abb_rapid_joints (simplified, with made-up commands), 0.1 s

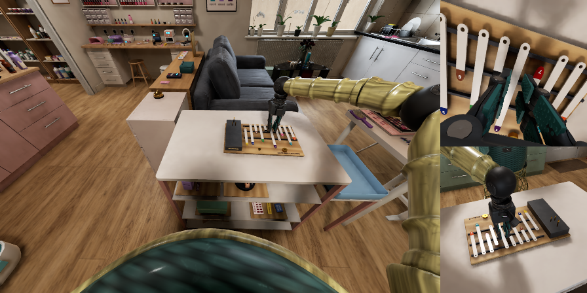R joints 107 22 61 73 -64 -81 -148, 877 -98 53, -13 -3 -99, 19 -98 0, 19. Torso joints 466. Camera 129 20 577, 69 18 -70, 26 -97 0
MoveAbsJ [107.0,22.3,60.9,73.2,-63.6,-80.6,-148.3], v10, fine, tool0;
g_MoveTo 19.2;
Set_torso [465.9];

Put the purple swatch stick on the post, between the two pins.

MoveAbsJ [106.7,23.0,61.5,74.3,-64.4,-80.5,-147.6], v50, fine, tool0;
